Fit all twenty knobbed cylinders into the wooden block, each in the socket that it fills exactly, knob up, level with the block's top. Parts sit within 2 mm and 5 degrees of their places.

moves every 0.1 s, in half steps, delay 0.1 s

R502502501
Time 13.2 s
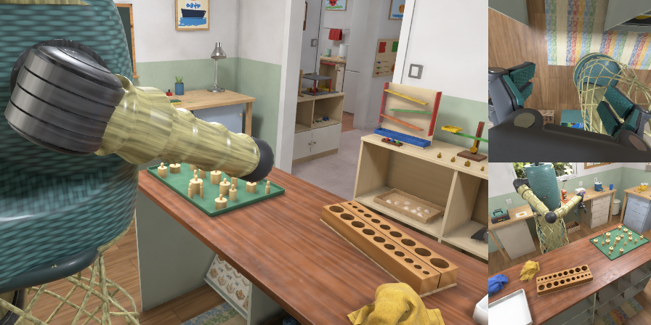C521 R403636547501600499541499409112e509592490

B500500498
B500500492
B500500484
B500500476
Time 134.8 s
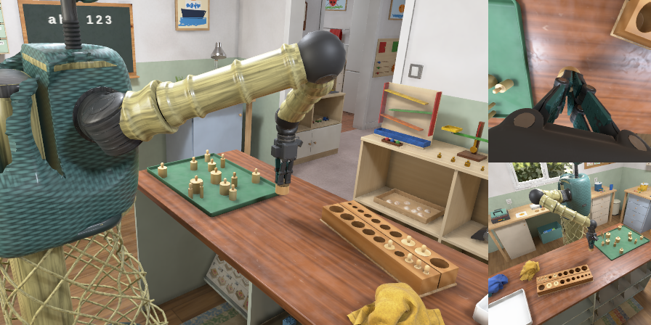C521 R542645587500600501543500410005e545528485

R582504434e487510417
R583502435e486512419
R583502435499500502500e485514423
R585504433e484514427
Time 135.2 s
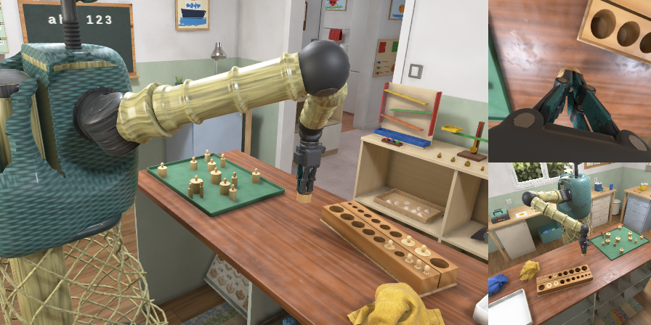C521 R560645571500600500543500410005e543532469

R583504435e484516430
R583502435e483516432
R582502434e482516436
R582504434e482516442
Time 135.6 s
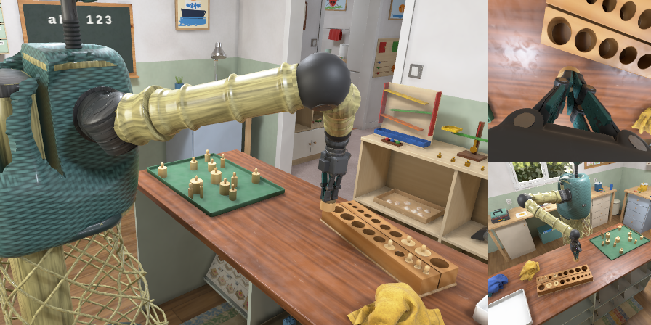C521 R581645554499600500543501410005e541538454

R583504435e484516449
R583502435e484512454
R583502435e486514458
R583502435e488516463
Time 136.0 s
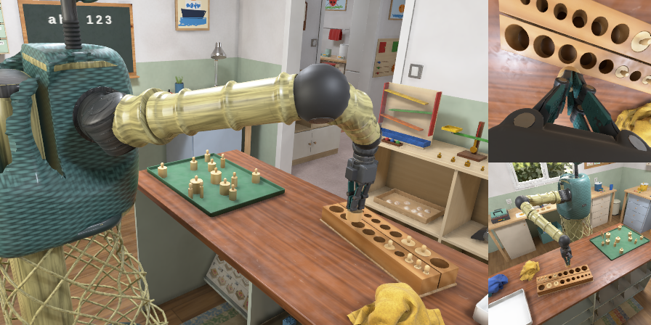C521 R599645538499600500543501410005e539542448

R585504433e489516467
R585502433e489514470
R583502435
R583502435
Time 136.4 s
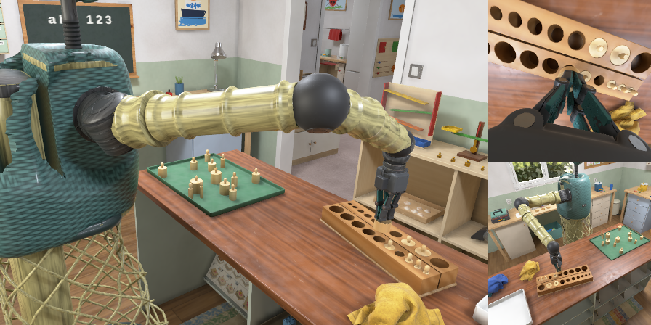C521 R615645525499600500543501410005e539545446

R583502435
R583502435e498518487
R581506438
R574510443
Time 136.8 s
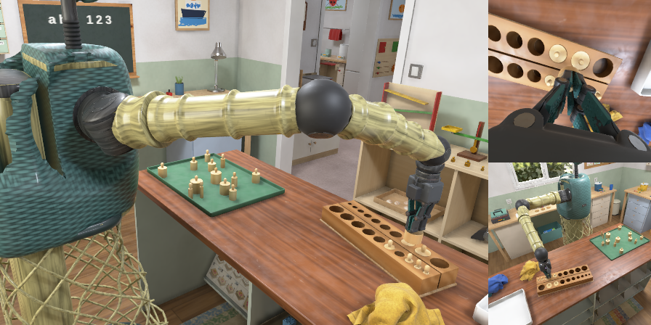C521 R635645507499600500543501410005e542550450

R558516458
R541526472
R523530486
R508526499
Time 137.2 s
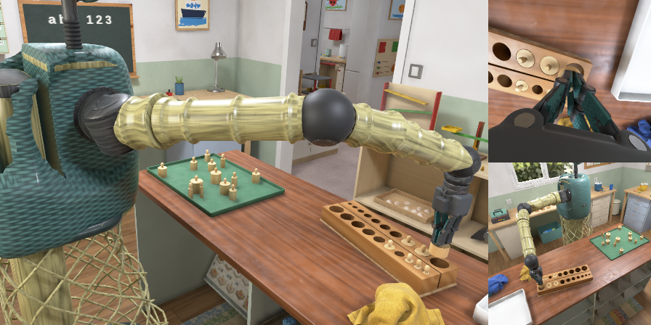C521 R647650498499600500543500410005e545554455

R500516506
R496506507
hold
R498496509500500500500
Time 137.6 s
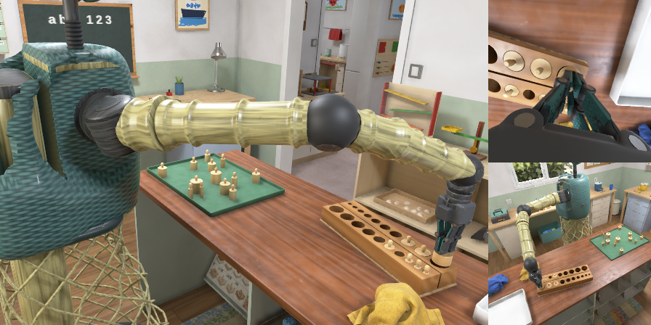C521 R647653497500600500543500410005e545553455

hold
hold
hold
R496500505
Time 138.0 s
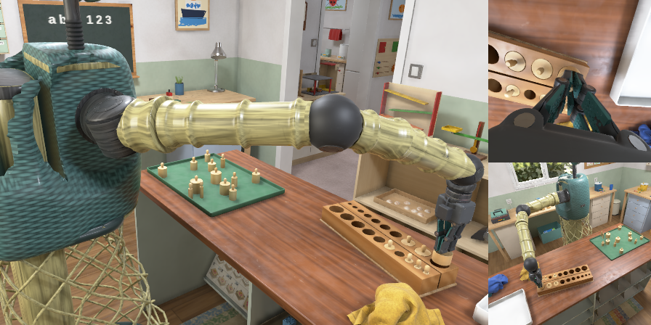C521 R647653498500600500543500410005e544553455

R495500506
R496500507
R499500504
R500502503
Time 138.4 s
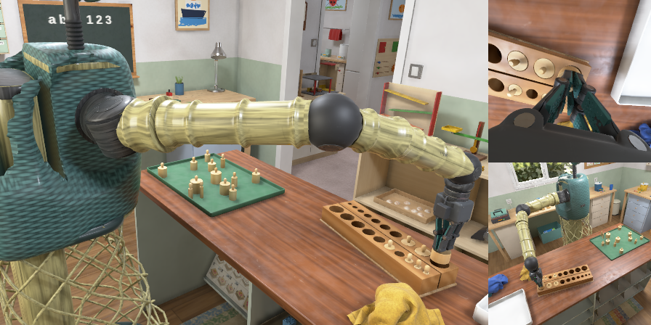C521 R646652498500600500543500410005e544552454

hold
hold
hold
hold
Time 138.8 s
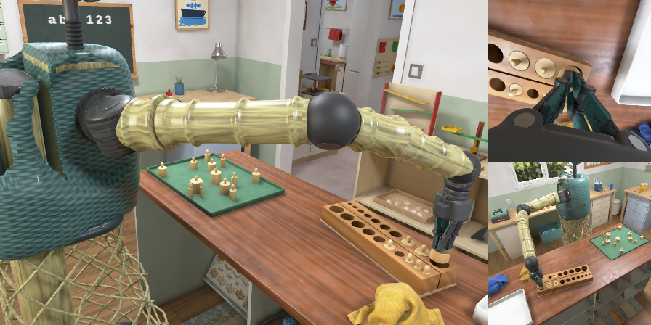C521 R646652499500600500543500410005e544553454

hold
hold
hold
R504506498
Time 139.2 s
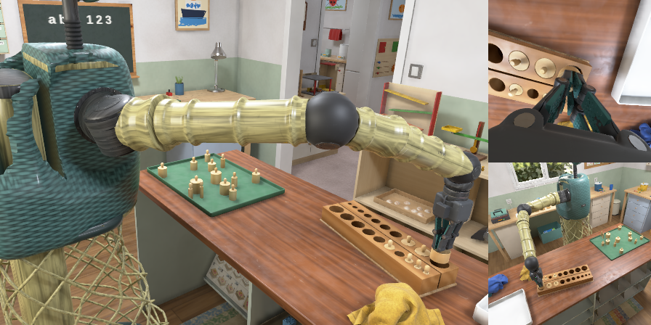C521 R646652498500600500543500410005e544553455

R505506497
R504506498
R503504500
hold
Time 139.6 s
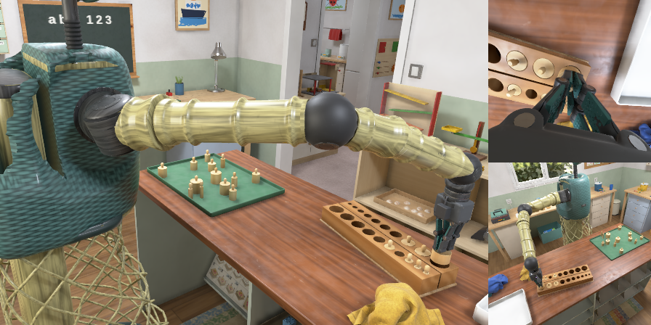C521 R647653498500600500543500410005e545554455

hold
R502502501
R500504500
R500506497
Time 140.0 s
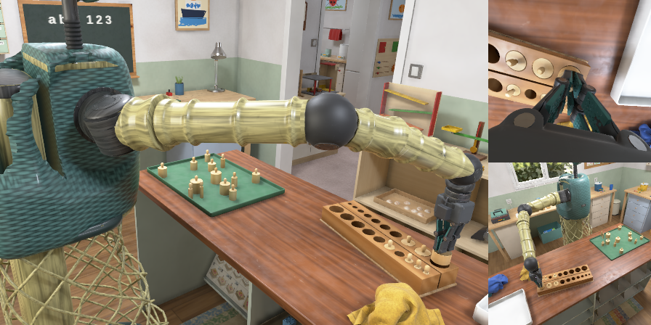C521 R647653497500600500543500410005e545554455

R500506500
R500508503
R499508504
R499508504
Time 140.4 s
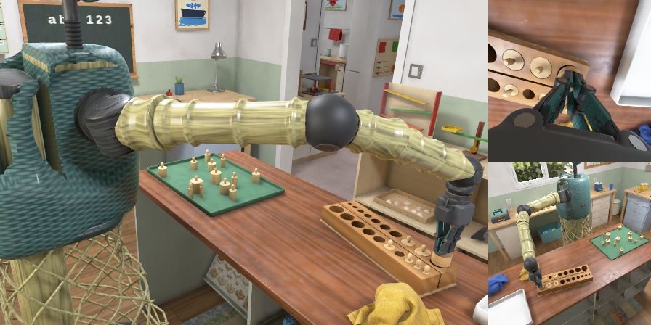C521 R647654497500600500543500410005e545554455

R500508503
R500510503
R500514503
R502518501
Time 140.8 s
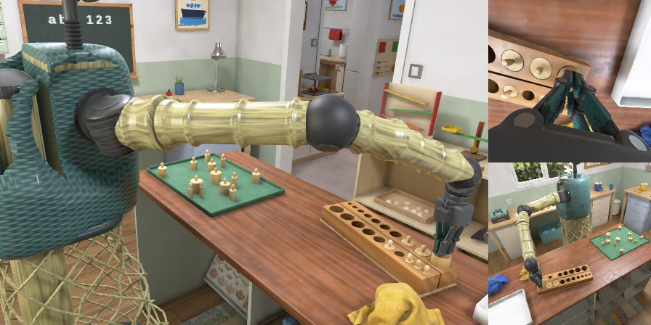C521 R647656497500600500543500410005e545555455

R503516500
R503512500
R502512501
R502514501
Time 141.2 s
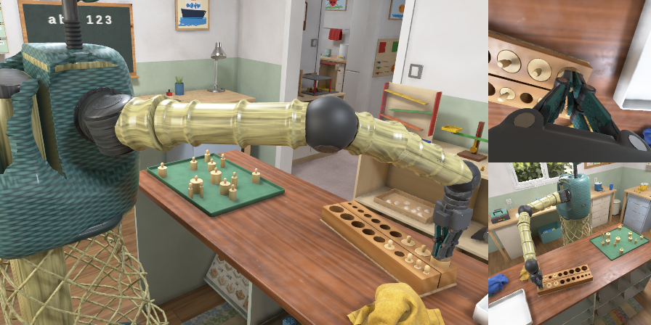C521 R647658497500600500543500410005e545556456

R502514501
R502514501
R502514501
R502512501
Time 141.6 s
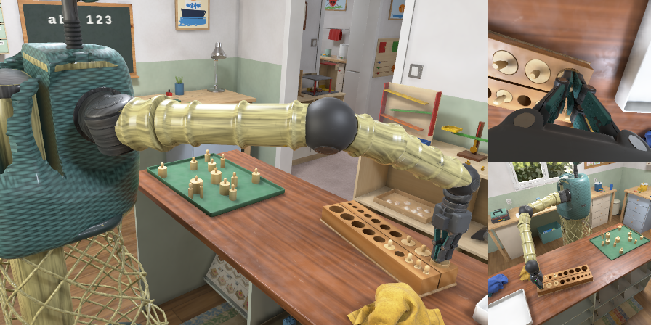C521 R647661497500600500543500410005e546558457

R502512501
R502512501
hold
hold
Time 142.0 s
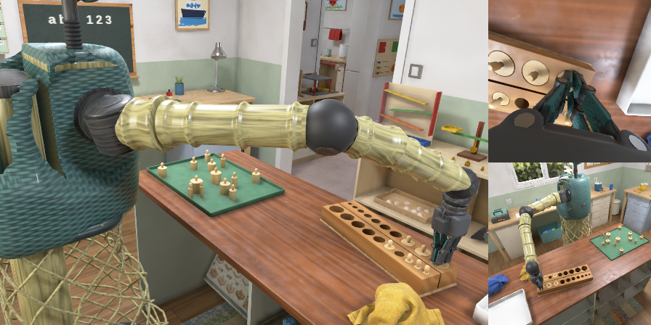C521 R647663497500600500543500410005e546558457

R502506501500500500518
hold
hold
hold
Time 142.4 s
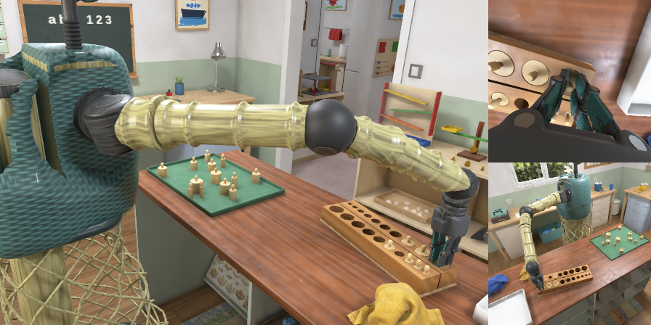C521 R646663497500600500543500410024e546559457

hold
hold
hold
hold
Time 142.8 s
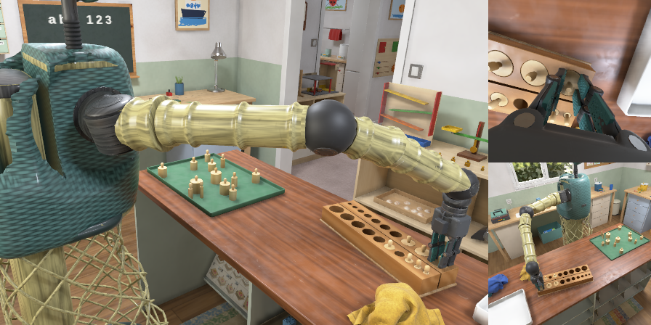C521 R647663497500600500543500410024e546559457

hold
hold
R498498506
R499496507
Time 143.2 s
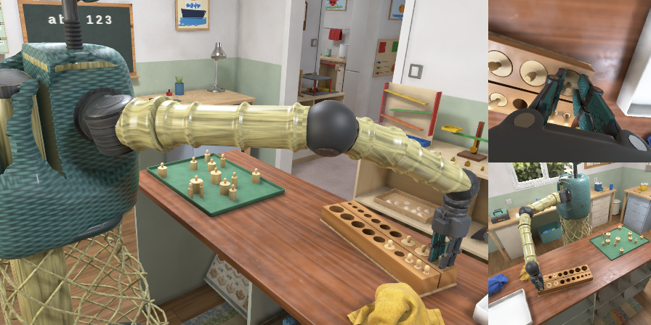C521 R647663497500600500543500410024e546558457

hold
hold
R498500506
hold
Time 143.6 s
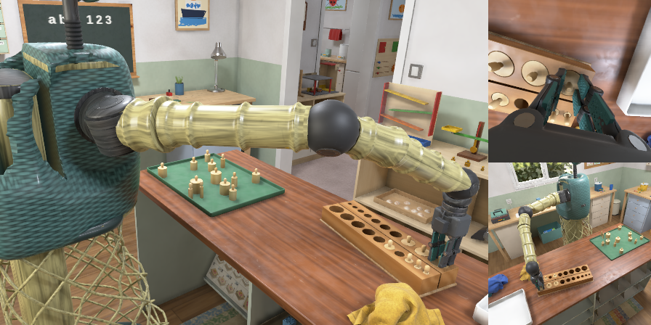C521 R647663497500600500543500410024e546557457

hold
Re491516471
Re491526465
hold
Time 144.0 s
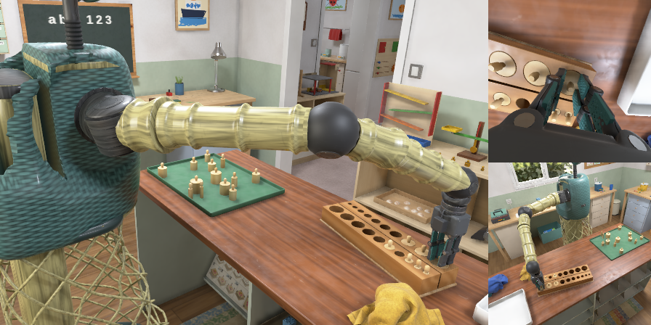C521 R646663497500600500543500410024e545560455

R502496501e491510474
R503480503e488496474
R500460503
R498438506
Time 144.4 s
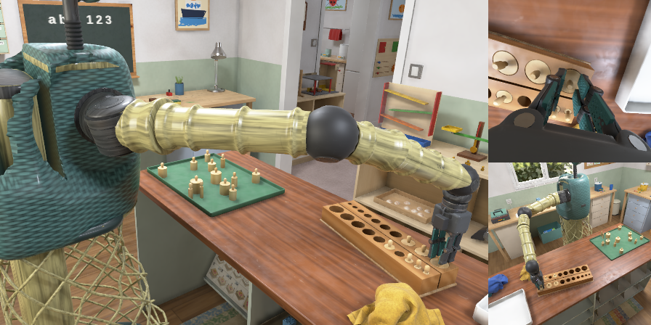C521 R647659497500600500543500410024e545560454

R490438515
R475456531
R461478551
R445492572e485488471
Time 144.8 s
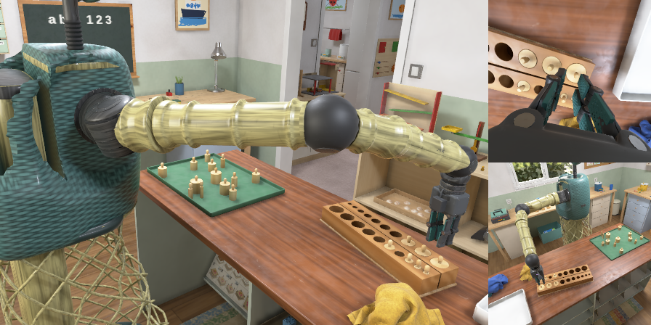C521 R643648501500600500543500410024e543553451

R433498585e487492473
R429500587e490494478
R430500590
R430504590
